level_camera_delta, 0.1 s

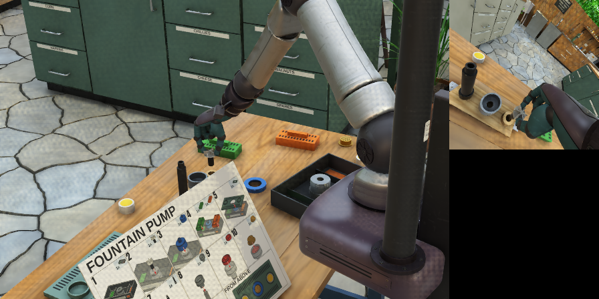R -77 914 1574, 0 100 0, -87 0 50, 12, tips 15 28 124, 18 66 126, 6 44 65, -9 41 57, -21 40 52. Base. Camera 1017, -2 50 86, 100 4 0

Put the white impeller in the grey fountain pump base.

R501497500500500500488t503526491i501475491m500500498r499501499l500501499
